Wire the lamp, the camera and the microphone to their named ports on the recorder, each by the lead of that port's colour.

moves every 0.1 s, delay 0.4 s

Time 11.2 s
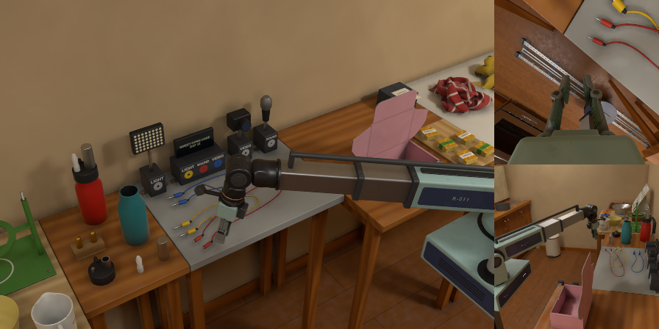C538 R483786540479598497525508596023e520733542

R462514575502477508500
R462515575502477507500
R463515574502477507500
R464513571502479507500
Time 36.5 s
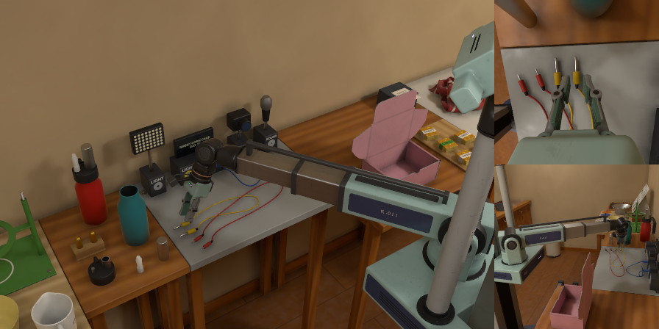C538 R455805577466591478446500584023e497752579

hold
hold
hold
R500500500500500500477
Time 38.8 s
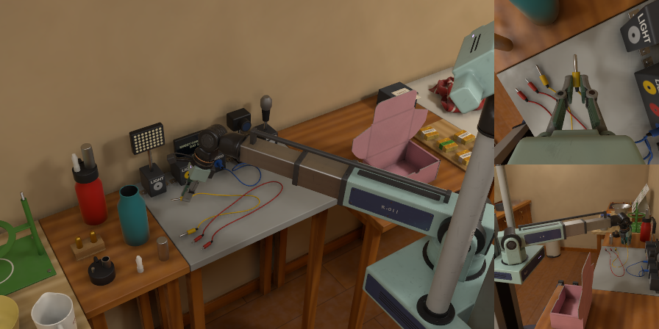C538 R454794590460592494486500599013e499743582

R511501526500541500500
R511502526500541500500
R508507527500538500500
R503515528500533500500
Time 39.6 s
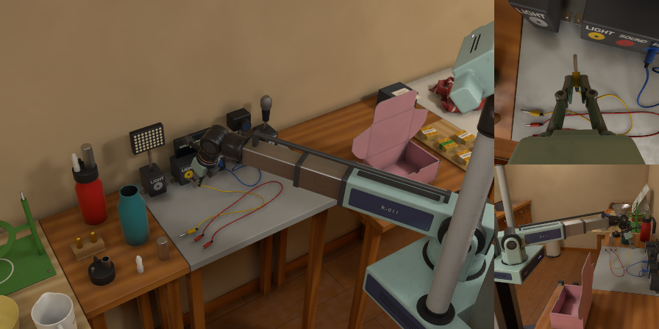C538 R461794607471592528570500571013e500743580

hold
hold
hold
hold
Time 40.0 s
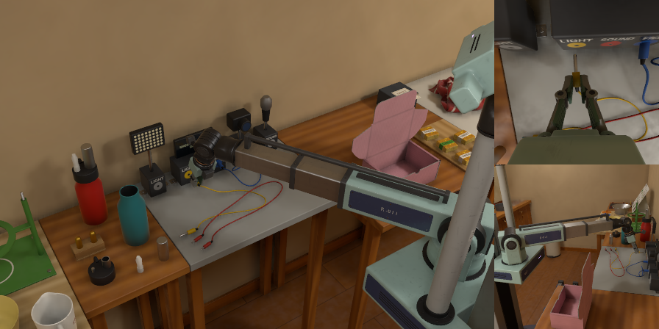C538 R460801614478592534583500555013e495749584

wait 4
R500500503
R499500506
R497500508
R495500509501501500500
R493499510
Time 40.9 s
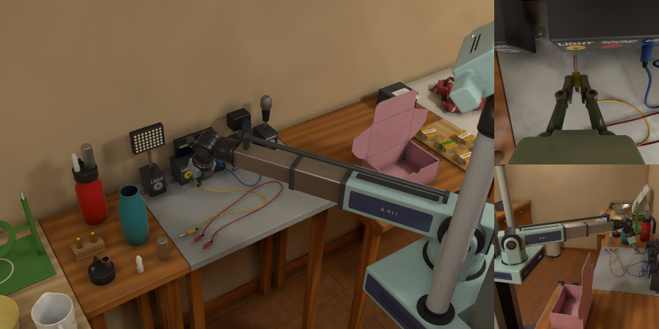C538 R459802615478592534583500555013e494750585

R492500511
R491500513
R491500513
R490500514501500501500
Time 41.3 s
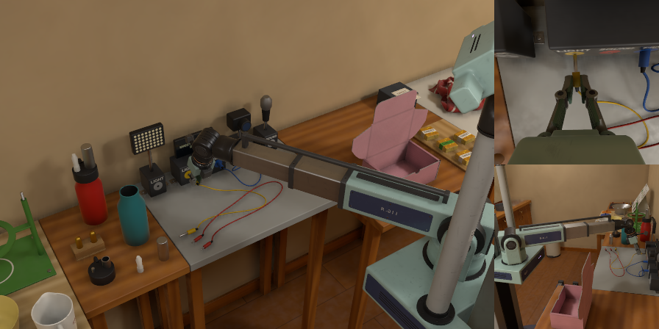C538 R458802618478591534584500555013e493750587

R489500515
R489500516
R489501516
R492501513
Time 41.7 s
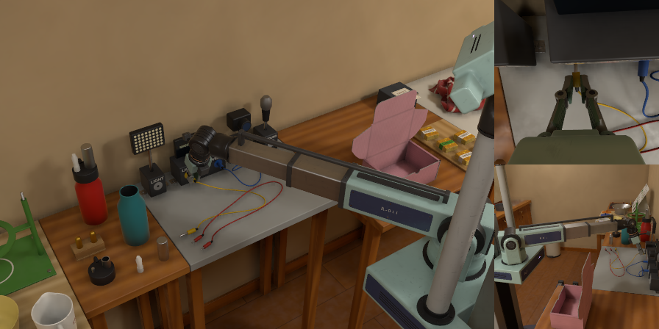C538 R456802621479591534584499554013e491750590

hold
hold
R497500504
R500500500501500501500
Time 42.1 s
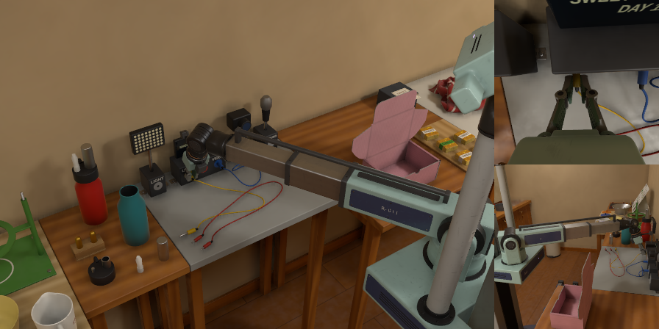C538 R454802623479592534584499554013e488750593

R501500499
hold
hold
hold
R501500500501500500510
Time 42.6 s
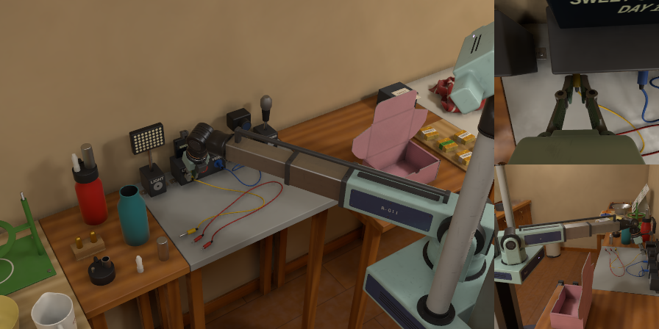C538 R454802623479592534584500554013e488750593

hold
hold
hold
hold
hold
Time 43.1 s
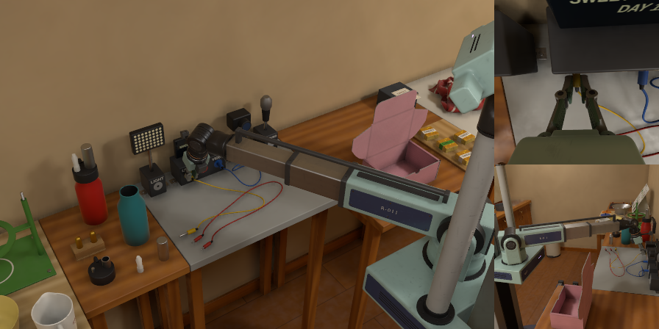C538 R454802623478591534584500554013e489750593

R501496497
R504490493
R507482486500497500500
R510476477500493500500
R510477468500484500500
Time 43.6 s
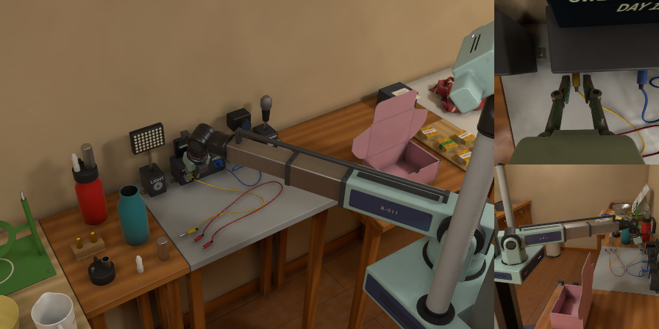C538 R454802623478591535584499554023e489750592

R507485461500474500500
R504496456500465500500
R502503455500460500500
R502505454500458500500
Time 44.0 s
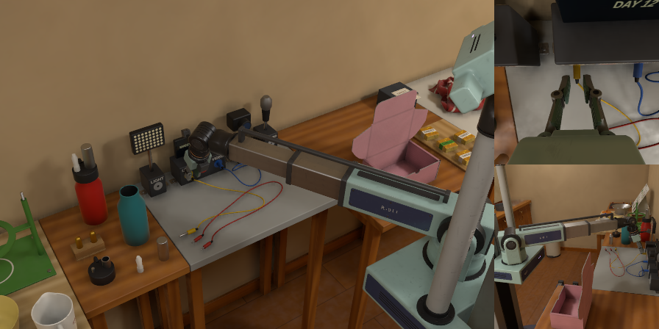C538 R456799621478591534583499556023e491746589

R502506454500458500500
R502507454500458500500
R501507454500458500500
R501507454500457500500
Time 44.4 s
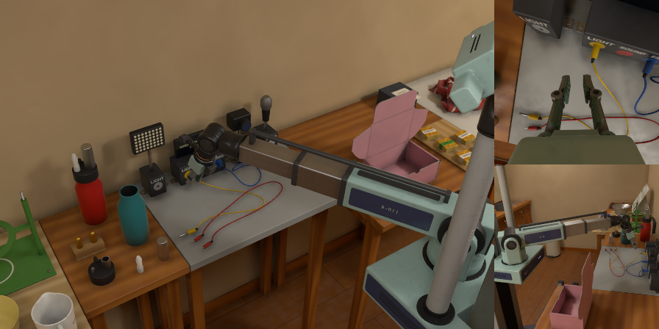C538 R458794608469591526563499577023e499743581

R501507454499457500500
R502507455499458500500
R502506457500459500500
R502505463500465500500
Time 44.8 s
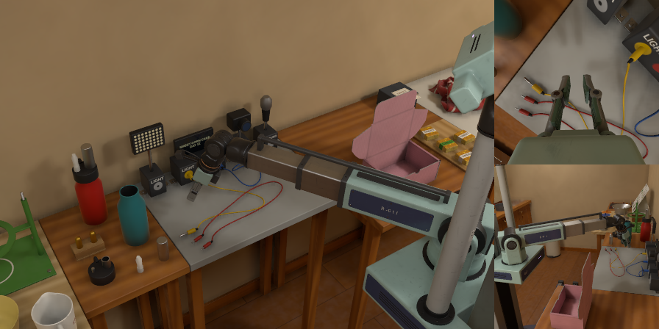C538 R459796591460591507516499599023e504745577

R502504471500473500500
R501503481500483500500
R501501490500491500500
hold
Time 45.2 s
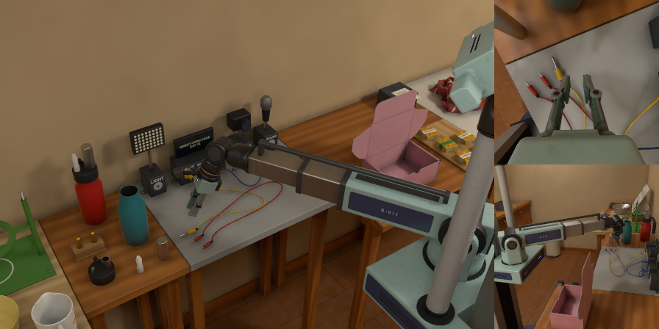C538 R459799577461591488469500595023e504747573

R500500499
hold
hold
hold
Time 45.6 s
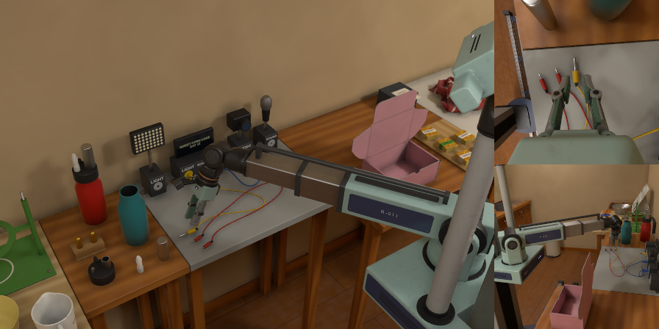C538 R460800569465591479447499585023e503748571

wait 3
R500506500499499500500
R500512500
R501520501
R501524501
R501524500
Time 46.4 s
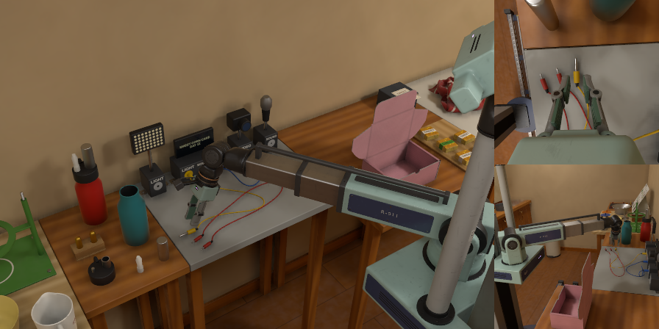C538 R460800569466591479446499584023e503748571

R500519500
R500513500
hold
hold
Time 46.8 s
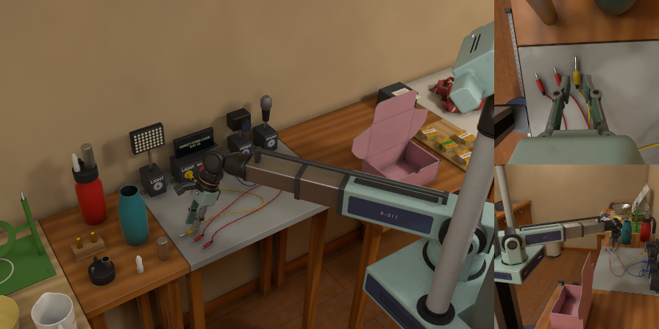C538 R460805569466591478445500584023e503753572

R500500500
hold
hold
R500500500500500500477
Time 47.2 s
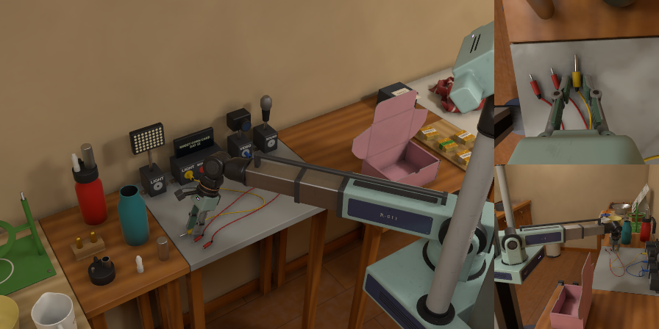C538 R460810569466591478445500584023e503757572

hold
hold
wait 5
R499495501
R497487504
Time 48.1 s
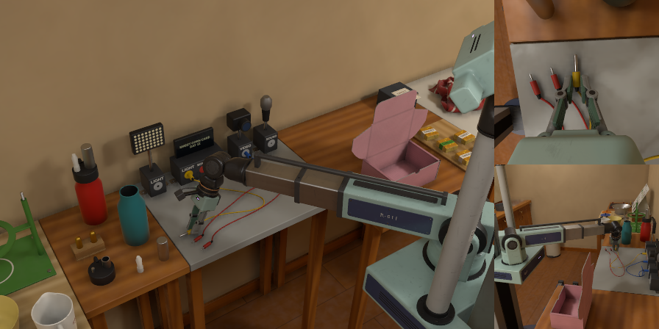C538 R460810569466591478445500584013e503757572

R494475509500503500500
R489464516500509500500
R484463521500519500500
R481470524500530500500
R479481524500538500500
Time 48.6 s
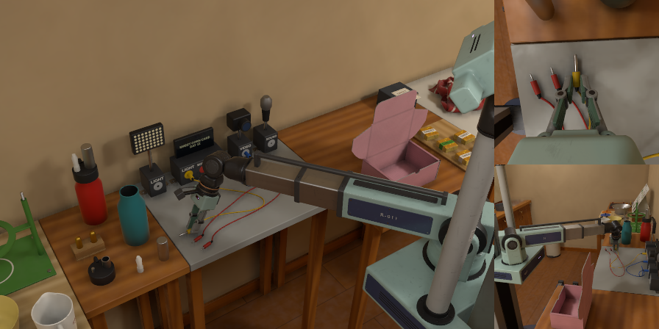C538 R460809569466591478445500584013e502756572

R480490523500542500500
R480496522500544500500
R481499522500544500500
R481500522500545500500
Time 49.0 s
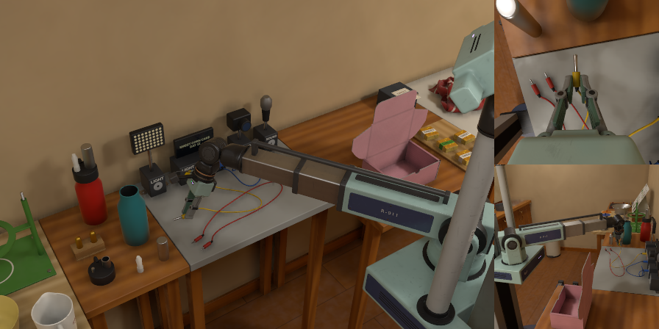C538 R455798575463591484461500592013e500746574

R481500522500545500500
R481500521500545501500
R482500521501545501500
R482503522501543500500
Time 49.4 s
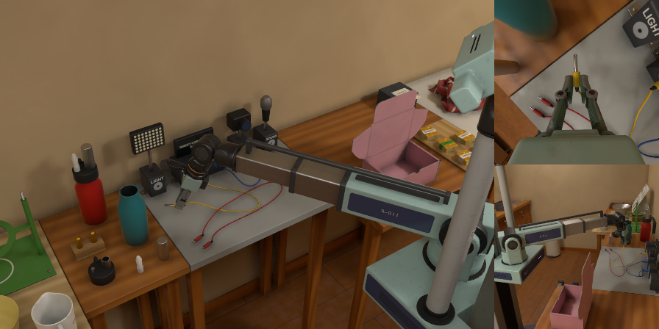C538 R449796582460592503508500600013e495744572

R480509524500540500500
R481515524500531500500
R485519522500520500500
R490516516
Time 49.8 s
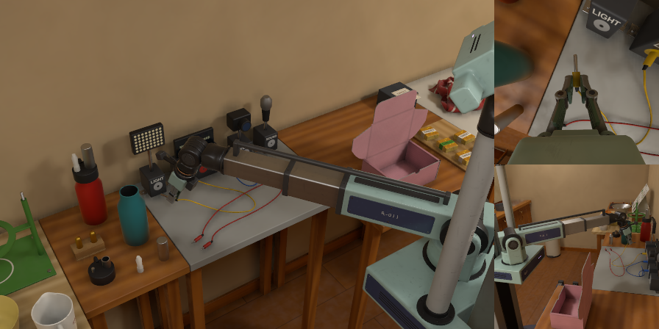C538 R443796590466592522555500584013e486744569

R495510509
hold
hold
R500501500
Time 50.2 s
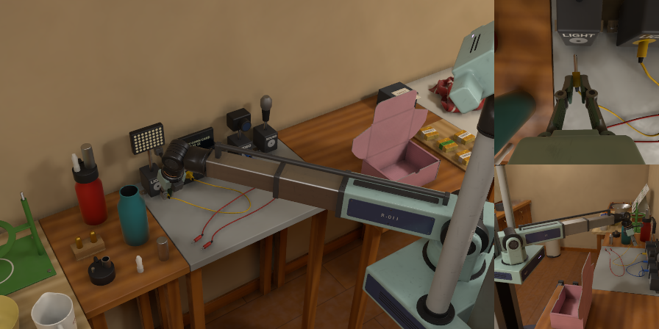C538 R437800597477592533582500558013e474748570

hold
hold
hold
hold
hold
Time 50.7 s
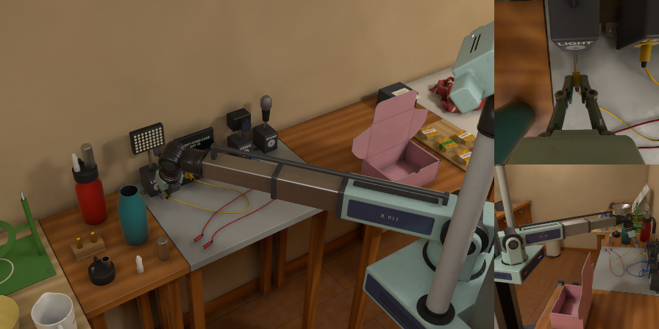C538 R435802599478592534583500555013e472750572

R499499503
R497498505
R496499508
R495499509
R493500510500501501500
R492500511
R491500513501500501500
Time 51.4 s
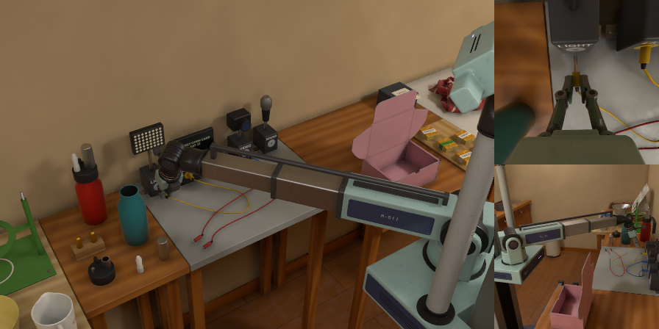C538 R435802600478592534583500555013e471750573

R491501514
R490501515
R489501515
R489501516
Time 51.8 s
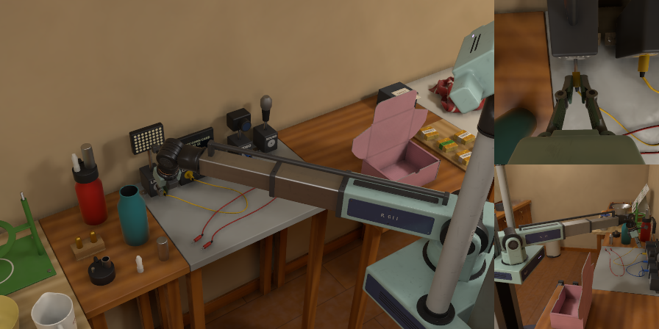C538 R433802603478591534584500555013e469750575

R489501516
R492501512
hold
hold
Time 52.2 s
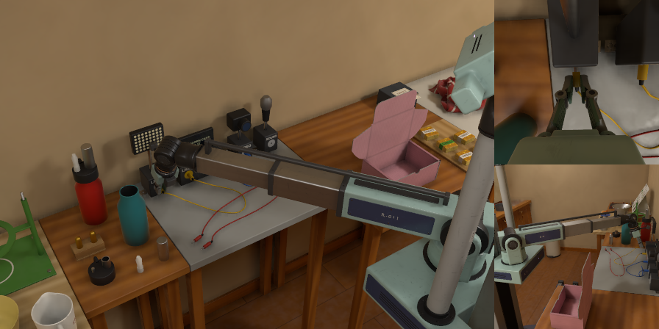C538 R431802606478592534584500555013e467750578

R496500504
R499500500502500501500
R500500499
R500500499501500501500
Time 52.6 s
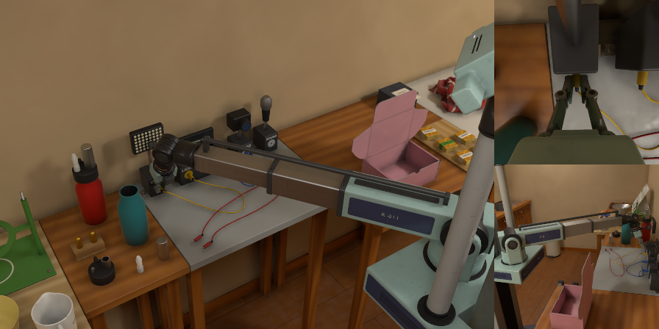C538 R430802608479592533584500555013e465750580

hold
hold
hold
hold
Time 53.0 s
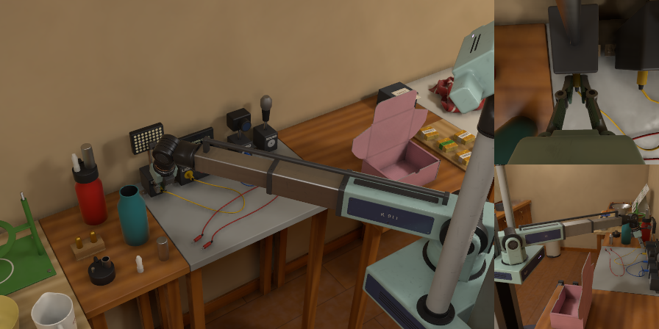C538 R430802608478592534584500555013e466750580

hold
R501500499
hold
hold
R501500499500500500510
R501500499500500500508
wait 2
R501496498
R504489494
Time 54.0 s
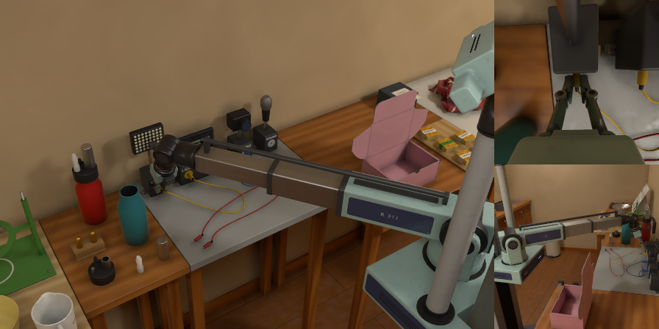C538 R430802608478591534584500555013e466750579

R509481486500497500500
R515475478500493500500
R521477471500484500500
R526486465500474500500
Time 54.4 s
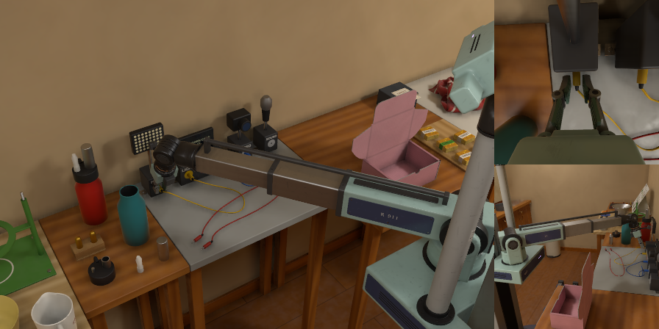C538 R430801607478591534584500555021e466750579

R529496462500465500500
R530502461500460500500
R531504461500458500500
R531505462500458500500
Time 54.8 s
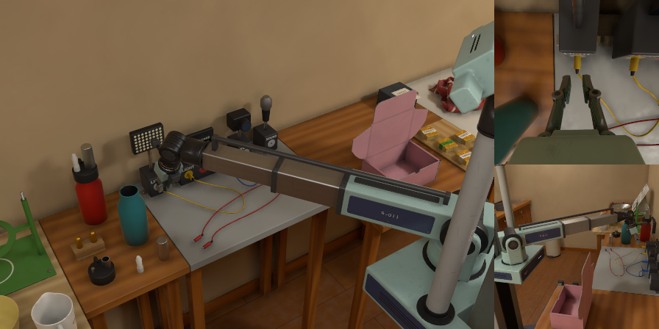C538 R434795601475591532580500561021e472744575

R531506462500458500500
R531506462500457500500
R532506461500457500500
R532506461500457500500
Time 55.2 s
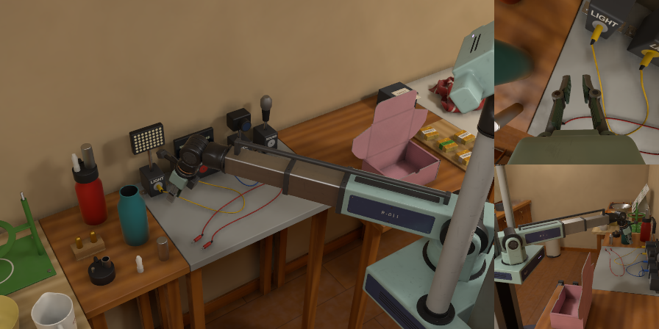C538 R445795587463591518543500590021e488743569

R532506461500457500500
R532506461500457500500
R532506462500458500500
R531505464500460501500
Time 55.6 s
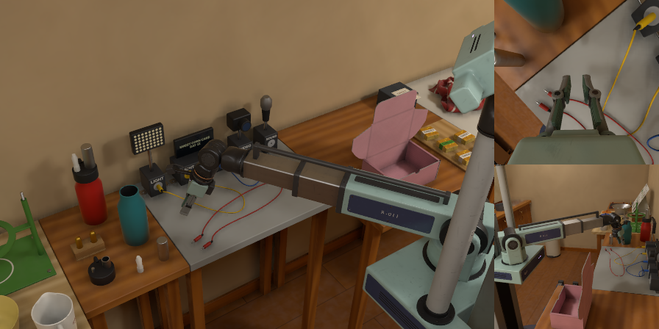C538 R456797575460591499497500600021e501745567

R526505469500465500500
R520504477500474500500
R512502485500483500500
R507501492
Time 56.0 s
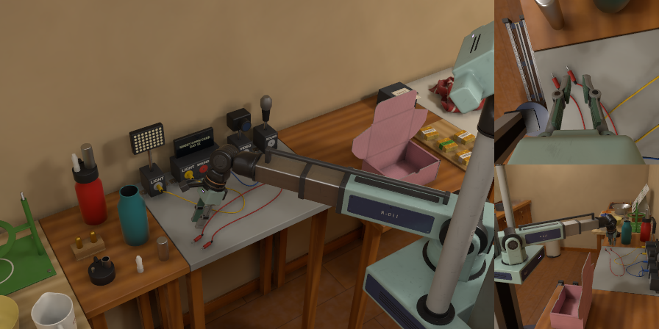C538 R466799563464591481452500588021e509747565

hold
hold
hold
hold
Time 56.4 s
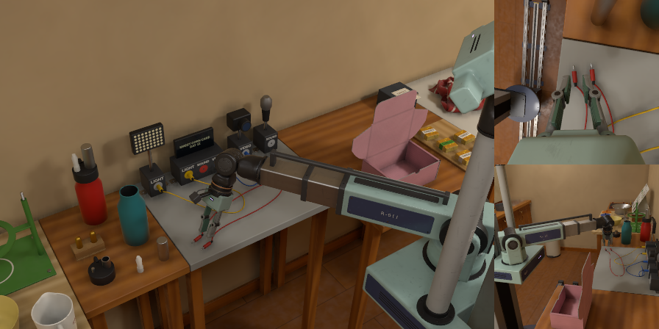C538 R473800555471591472429499570021e512748563

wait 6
R500500501
hold
hold
R500505500500499500500
R499512500500498499500
R499520501500497499500
R499525501
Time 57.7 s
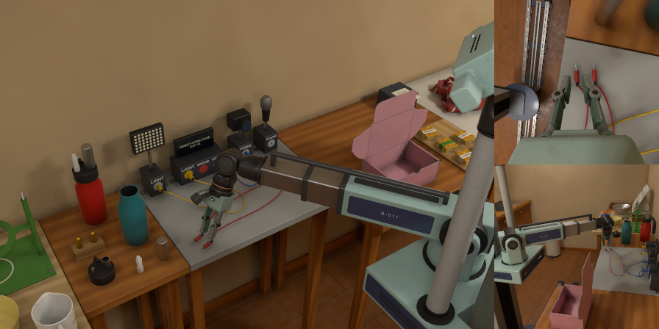C538 R473800555471591471428499569021e513748563

R500524500500498500500
R500520500
hold
R500506500
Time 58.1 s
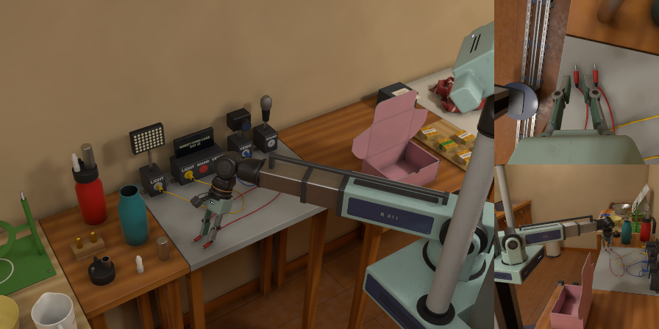C538 R473803555473591470427500568021e512750563

hold
hold
hold
R500500500500500500479
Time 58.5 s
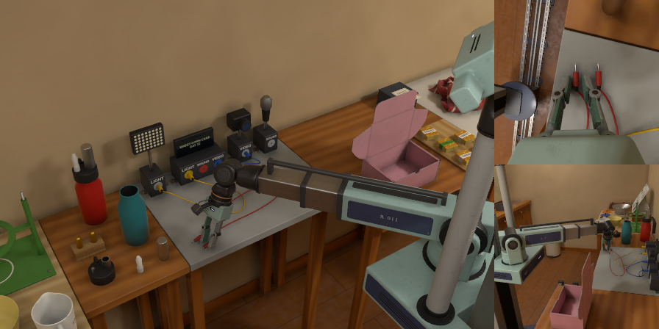C538 R473810555473591470425500567021e512756563

hold
hold
hold
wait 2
R499496501
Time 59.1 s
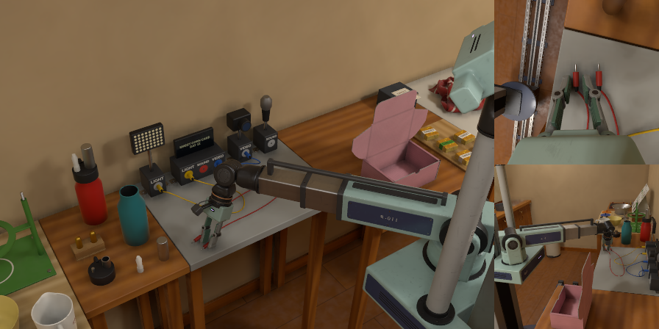C538 R473810555473591470425500567020e512757563

R498488504
R495472509
R491452515
R488436521499501500500
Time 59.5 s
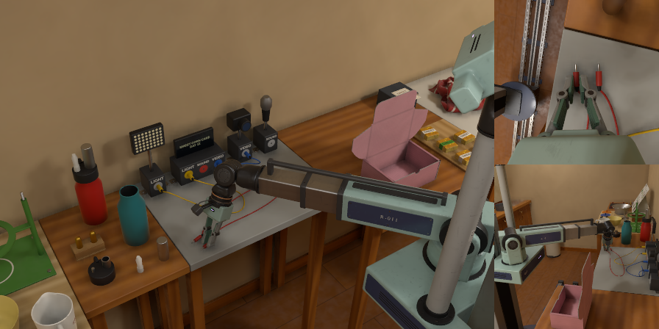C538 R473810555473591470425500567010e512757563

R488426526499502500500
R496427535500508500500
R509434545500516500500
R525449555500525500500
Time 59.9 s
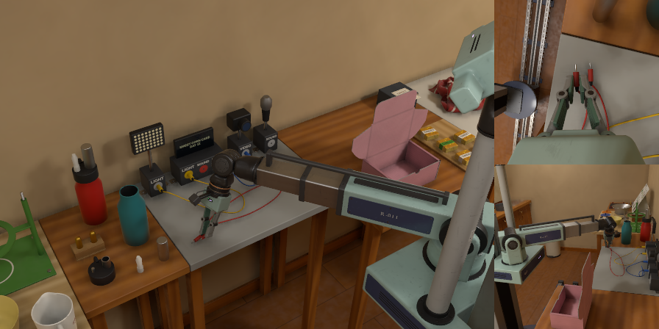C538 R471800558473591470425500567010e510750565

R540466563500533500500
R550483566500538500500
R556495566500541500500
R559502565500542500500
